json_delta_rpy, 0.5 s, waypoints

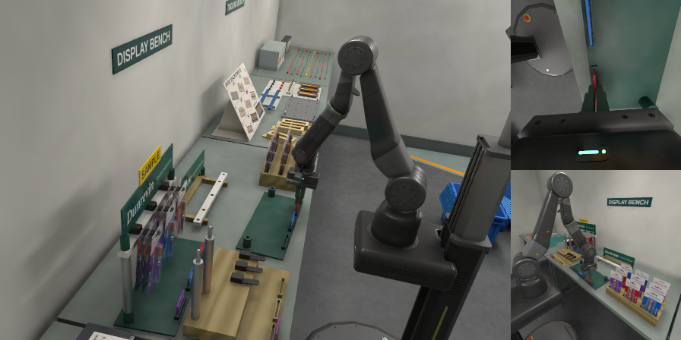R 386 -128 47, 0 1 -100, 100 -5 0, 3. Base. Camera 333 1250 880, 14 -87 -47, -97 -21 10

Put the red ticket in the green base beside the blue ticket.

{"arm": {"position": {"x": 0.1, "y": 0.4, "z": -7.7}, "grip": 0.00}}
